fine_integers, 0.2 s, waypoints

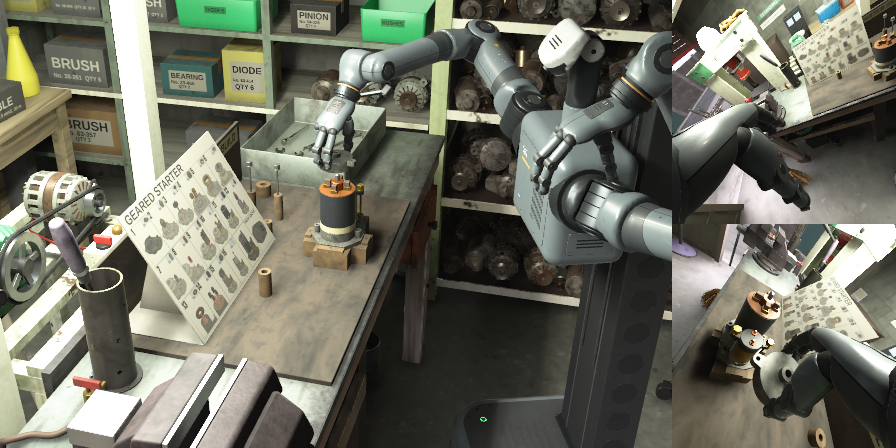R 527 -250 984, 2 0 -100, 67 74 2, 72, tips 16 3 124, 28 92 125, 6 92 124, -13 42 58. L 207 421 1249, 0 1 -100, -100 0 0, 96, tips 17 13 122, 29 -106 123, 6 -107 125, -18 -107 121. Base. Camera 675 1584 1848, -7 -87 -49, -100 8 -1
52743,-25039,98449,11183,29166,185,7227,1645,305,12385,2766,9156,12475,560,9208,12447,-1342,4160,5767,20736,42104,124939,-22198,22195,127,9600,1692,1267,12195,2906,-10600,12348,560,-10692,12459,-1799,-10700,12100,0,0,0

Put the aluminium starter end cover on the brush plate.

53018,-20515,102439,9800,29756,171,5776,1858,2999,12205,2670,7800,12486,560,7850,12340,-1337,4225,5641,20763,42169,124915,-22203,22199,118,9600,1692,1266,12196,2906,-10599,12349,560,-10691,12459,-1799,-10700,12100,-4,0,2
